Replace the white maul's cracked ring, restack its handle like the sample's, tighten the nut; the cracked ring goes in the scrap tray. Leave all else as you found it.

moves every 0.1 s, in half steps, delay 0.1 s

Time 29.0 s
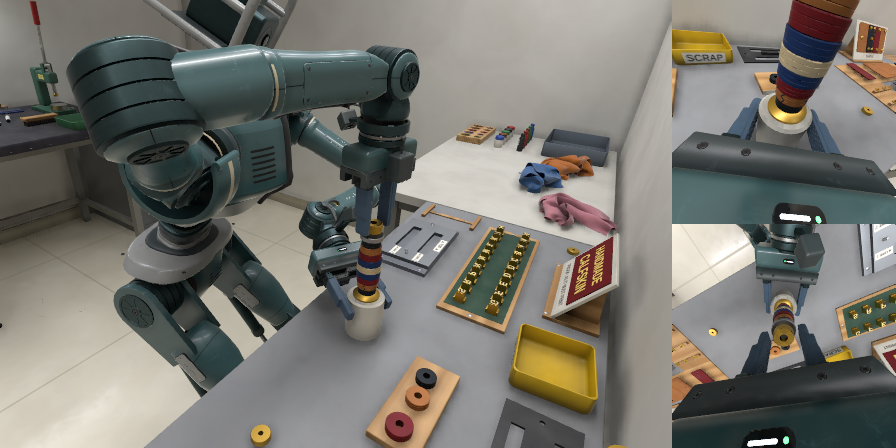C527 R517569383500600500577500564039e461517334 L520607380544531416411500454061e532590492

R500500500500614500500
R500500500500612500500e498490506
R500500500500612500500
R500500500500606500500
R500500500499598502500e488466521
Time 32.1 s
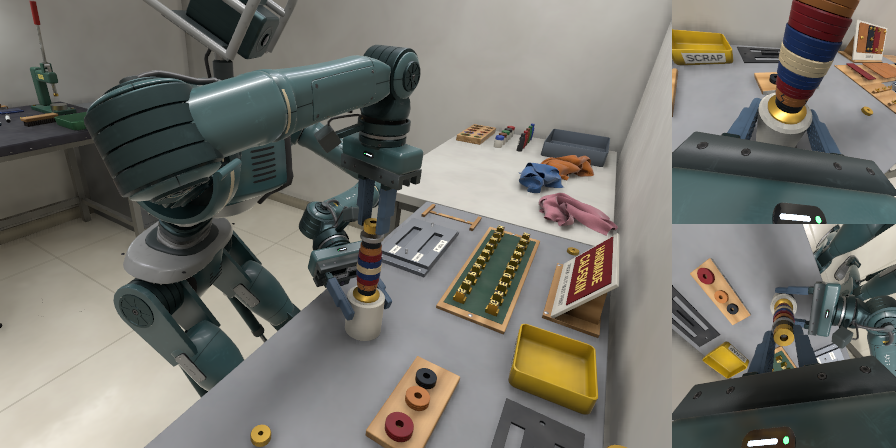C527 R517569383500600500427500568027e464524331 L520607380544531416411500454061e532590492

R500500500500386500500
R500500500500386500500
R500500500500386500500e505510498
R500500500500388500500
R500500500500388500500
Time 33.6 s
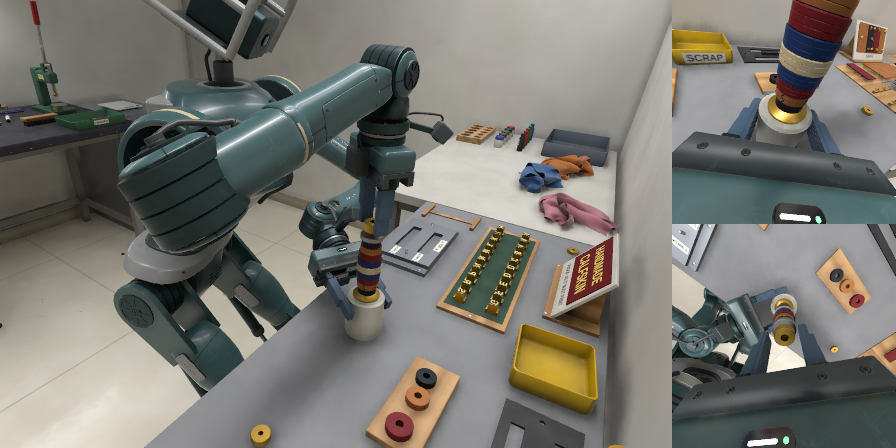C527 R517569383500600499538499407039e470534329 L520607380544531416411500454061e532590492

R500500500500544500500
R500500500500582500500e493486502
R500500500500602500500
R500500500500606500500
R500500500500604500500
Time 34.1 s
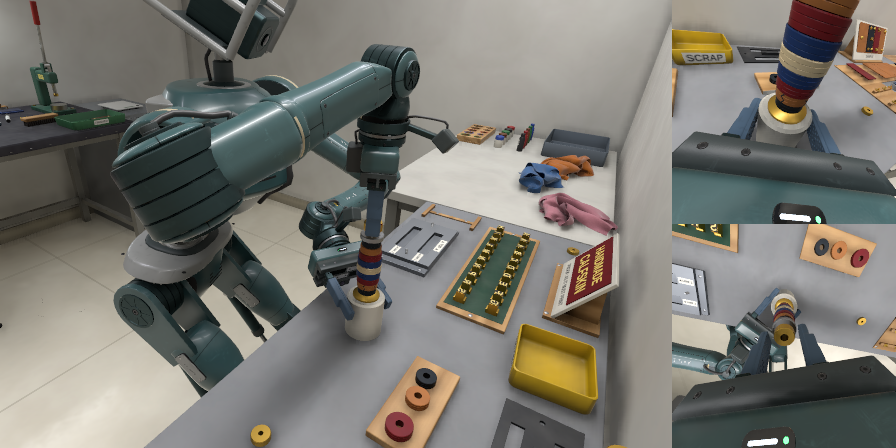C527 R517569383500600500479500402039e469532329 L520607380544531416411500454061e532590492

R500500500500604500500e492484503
R500500500500606500500
R500500500500604500500
R500500500500604500500e493486502
R500500500500606500500
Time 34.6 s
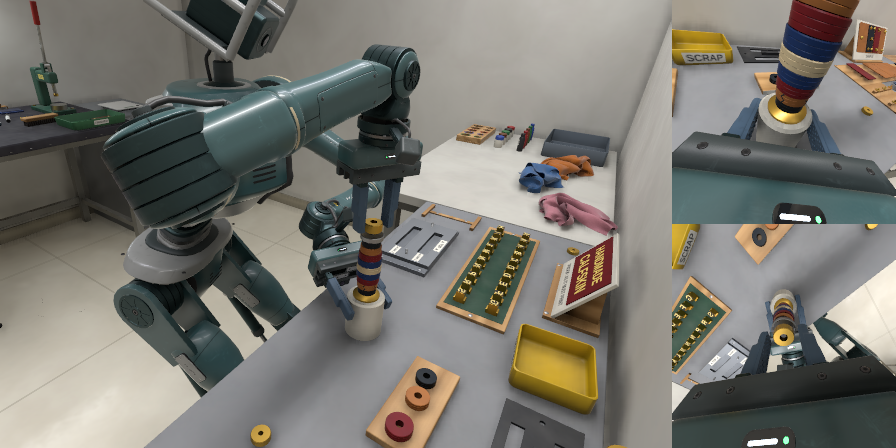C527 R517569383500600500408499462039e467529330 L520607380544531416411500454061e532590492

R500500500500606500500
R500500500500604500500e492486503
R502500501500604500500
R500498500500604500500
R500500500500604500500e490484505
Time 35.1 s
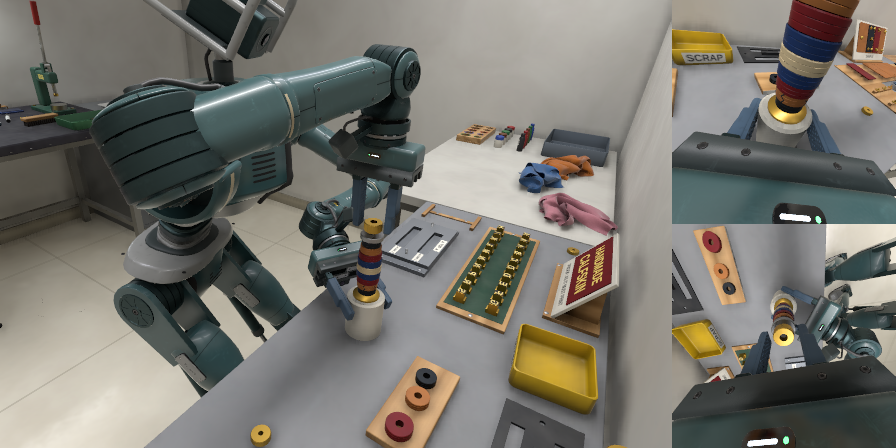C527 R517569383500600500416500555039e465525331 L520607380544531416411500454061e532590492

R500500500500604500500
R500500500500606500500
R500500500500598500500e492484505
R500500500500562500500
hold
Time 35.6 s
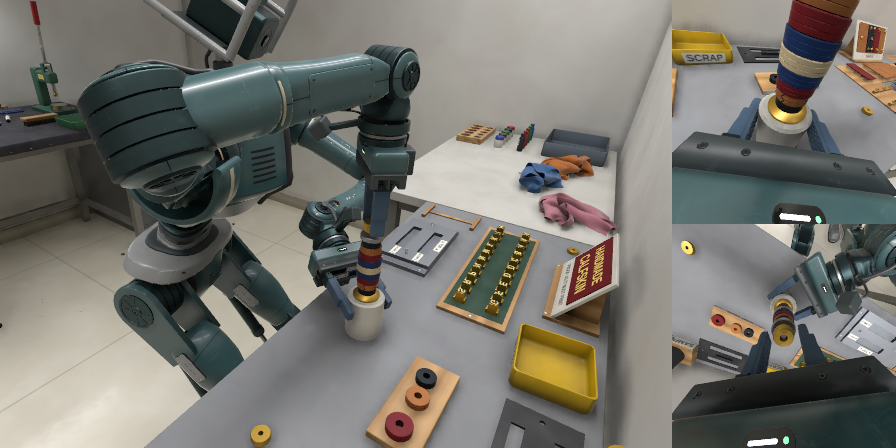C527 R517569383500600500492500600039e463521332 L520607380544531416411500454061e532590492

hold
R500500500500500500461
hold
hold
hold
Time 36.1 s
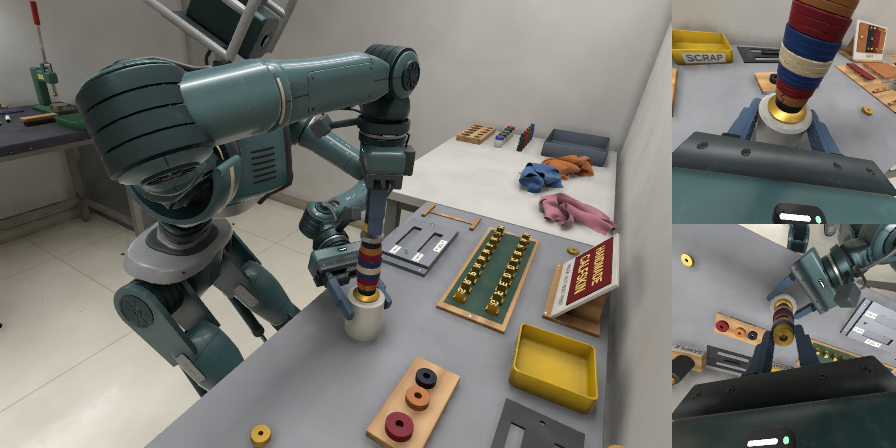C527 R517569383500600500497500600027e463521332 L520607380544531416411500454061e532590492

hold
hold
R500500500500492500500
R500500500500456500500
R500500500500418500500
R500500500500400500500e508512497
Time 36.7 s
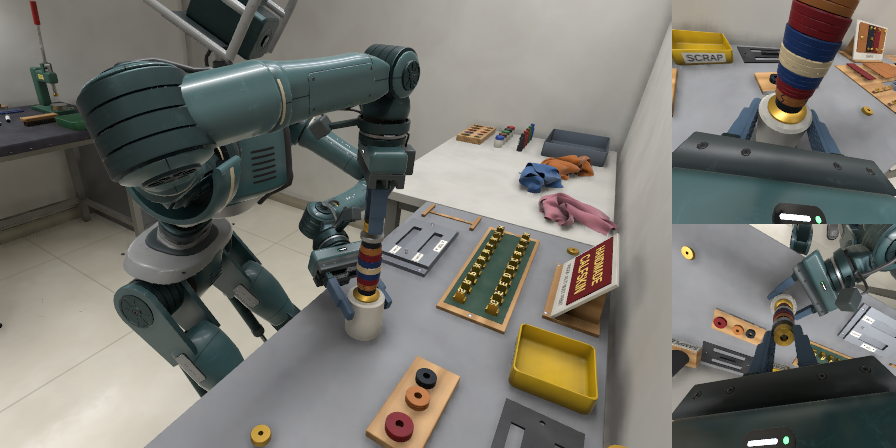C527 R517569383500600500484500599027e463522332 L520607380544531416411500454061e532590492

R500500500500396500500
R500500500500394500500
R500500500500394500500e508514497
R500500500500396500500
R500500500500396500500
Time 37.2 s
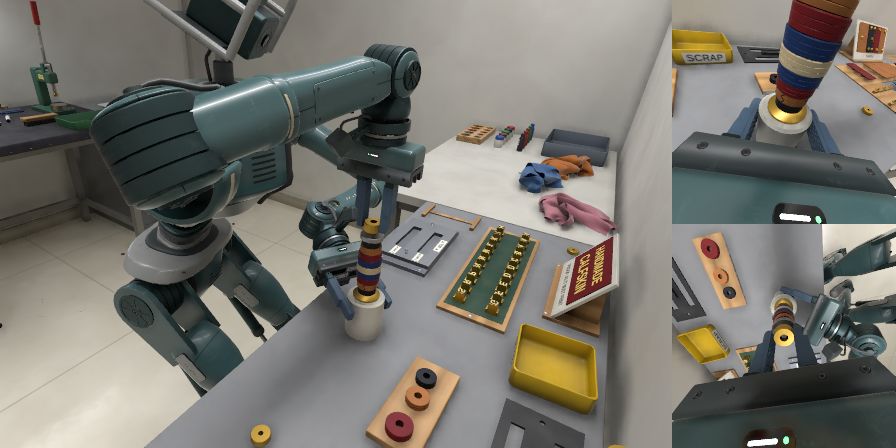C527 R517569383500600500410500544027e465525331 L520607380544531416411500454061e532590492

R500500500500394500500e505510498
R500500500500394500500
R499500502500394500500
R500500500502394501500e505510498
R500500500502396501500
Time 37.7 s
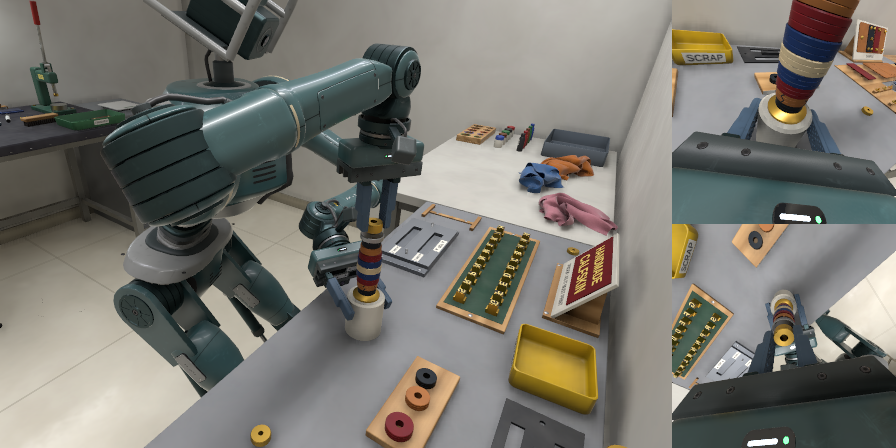C527 R517569383500600499413499451027e467529330 L520607380544531416411500454061e532590492

R500500500500396500500
R500500500500394500500
R500500500500394500500e505512498
R500500500500396500500
R500500500501402498500
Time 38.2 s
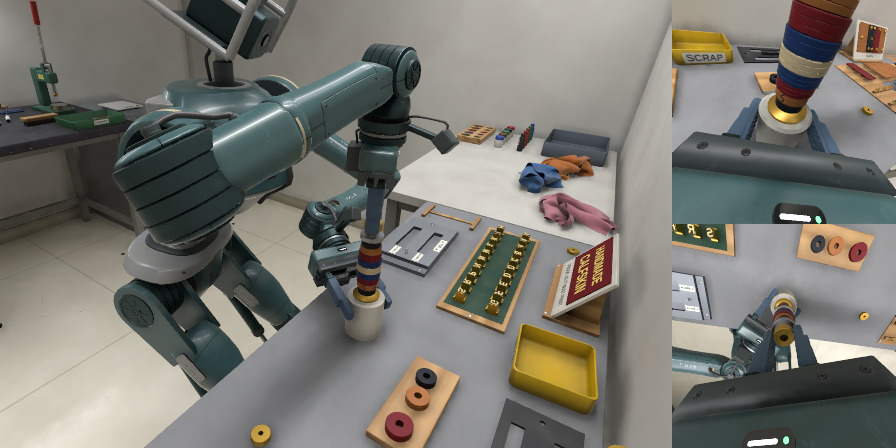C527 R517569383500600499491499400027e469532329 L520607380544531416411500454061e532590492

R500496500500438500500
R500492500500478500500
R501494503500496500500
R500496500
R500498500
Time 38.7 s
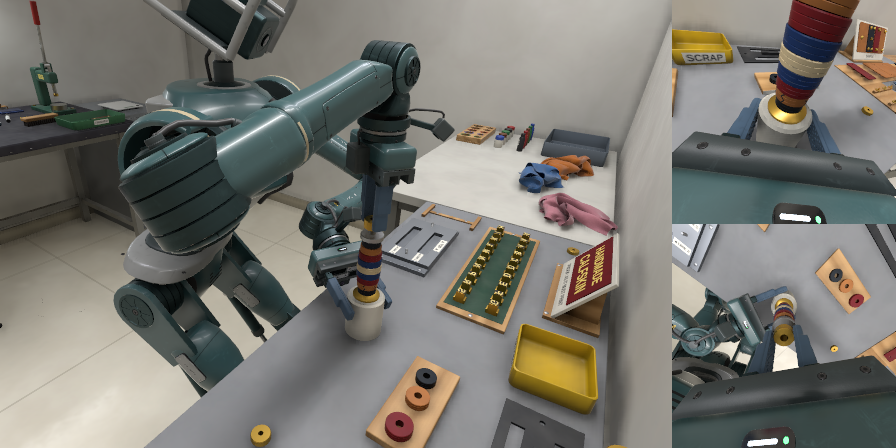C527 R517568383500600500537499407027e470534329 L520607380544531416411500454061e532590492

hold
hold
R500506500
R500510500500500500520 L500500500500500500511
Re496498499
hold
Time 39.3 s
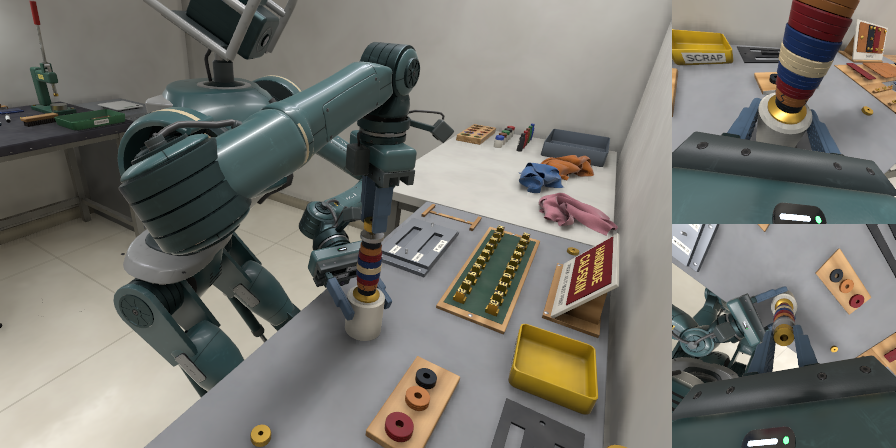C527 R517569383500600499538499407031e470534329 L520607380544531416411500454062e532590492

L500500500
R500498500500504500500 L500498500498500499500
R498492499499520504500 L500484500489500496500
R498482499499540508500 L499470502480500490500
R495474496499566514500 L501460503475500488500
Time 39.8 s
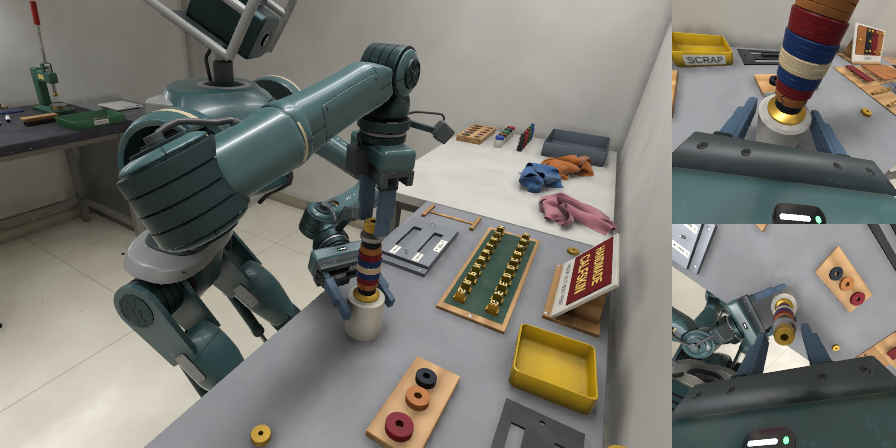C527 R517568383499600499532499405047e470533329 L520605380544528415411500454072e532591493

R494470493499588519500e502472511 L499456504471500487500
R493472491503600520500 L499458504473500487500
R492478488505602519500 L499466504478500489500
R490488481510602519500 L500482500488500493500
R492496477513602516500e457512479 L500494500495500496460
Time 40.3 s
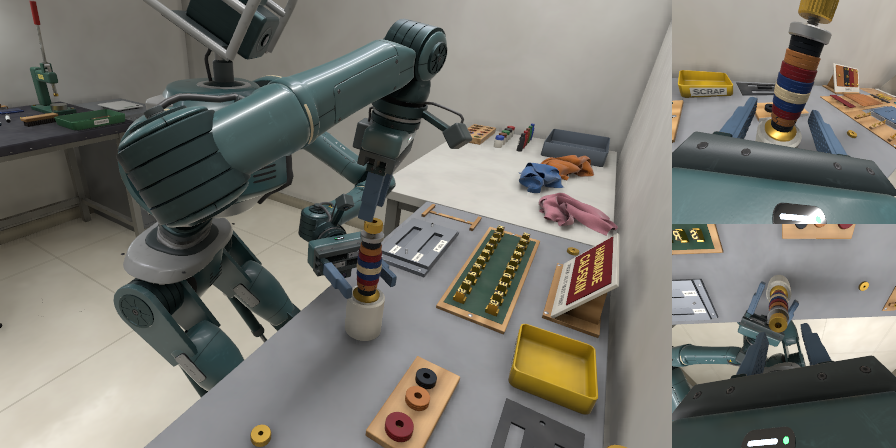C527 R515561381485599508455500411047e469529331 L519595381546503411411499454072e530596496

R492504476516602515500e442520473 L500500500498500499460
R494510472517602511500e432530471 L500500500500500500460
R497520464519602505500e419540471 L500500500500500500460
R497528458520602504500 L500498500500500500460
R496536451520602499500 L500496500500500500460
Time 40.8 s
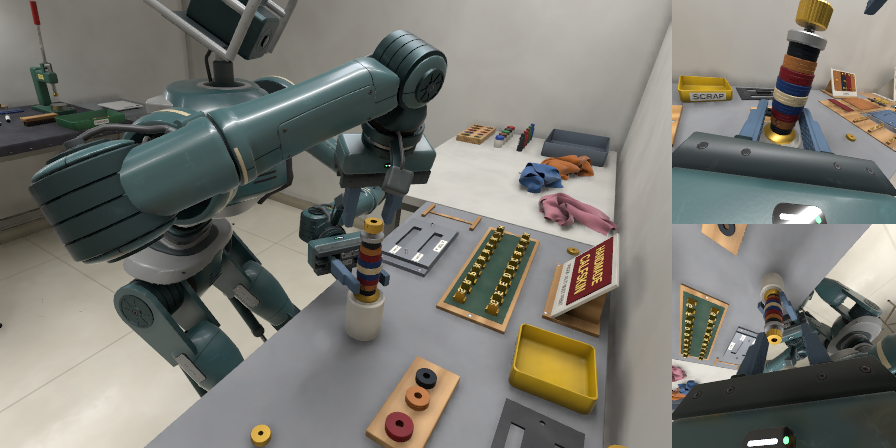C527 R513563374495594535401500484047e453536324 L519594381546500411411500454040e530596496

R497542447519598497500 L500492500
R497536454515578495500 L500488500
R499528465508554495500 L500488500
R501514481503528497500 L500490500
R500504494 L500490500
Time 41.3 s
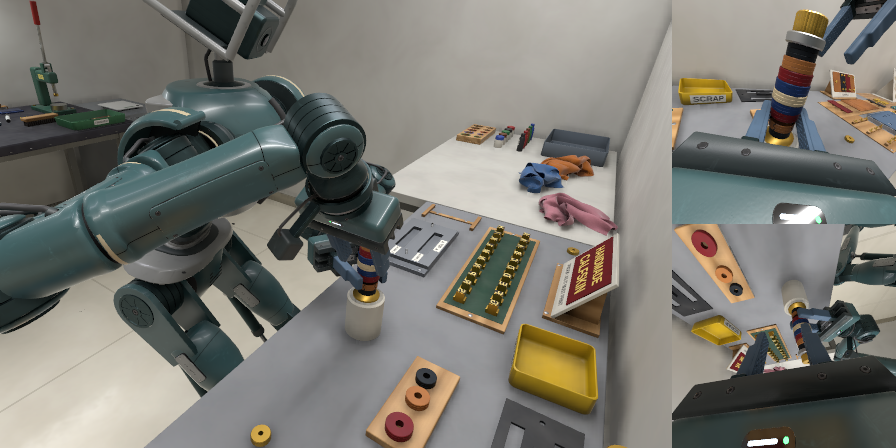C527 R512572362528587540418500558047e430552321 L519592381546500411411500454035e530595496

R500500500500500500500
hold
hold
hold
L500486500
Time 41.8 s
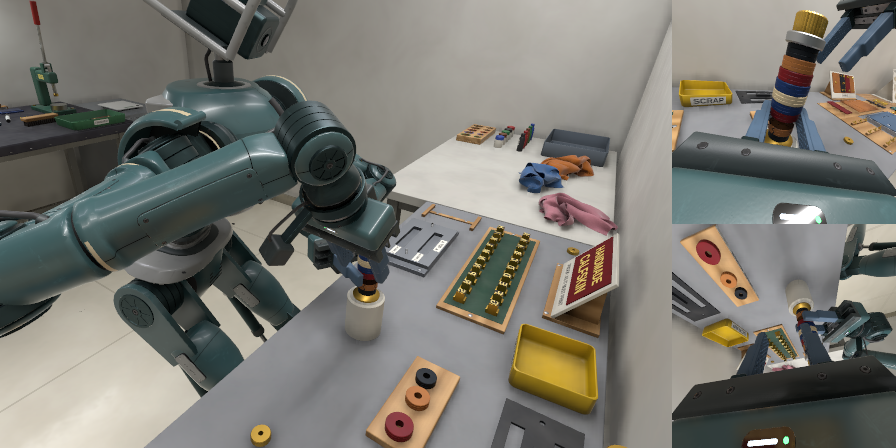C527 R512573361530587540421500561047e429553321 L519591381546500411411500454035e530595495

L500472500
L500456500
L500446500
L499442502
L499440502
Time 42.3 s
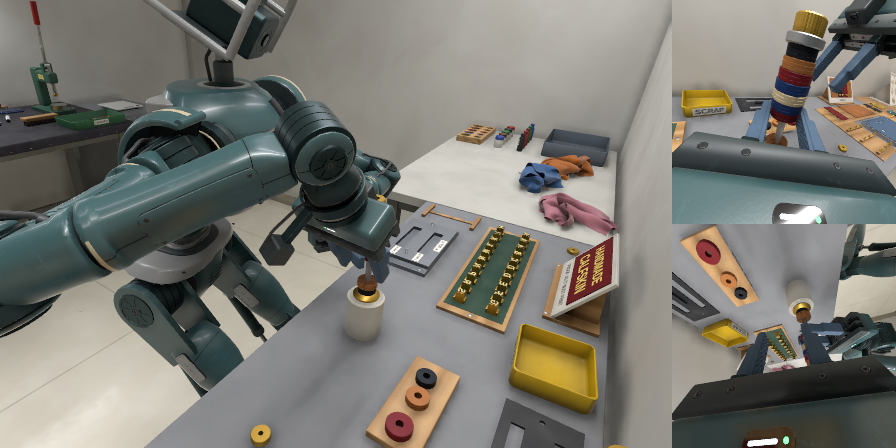C527 R512573361530587540421500561047e429553321 L519581380546500411411500454035e532590494

L500442500
L498446499
L497458501
R501502503 L499468502
R501508513 L508476512
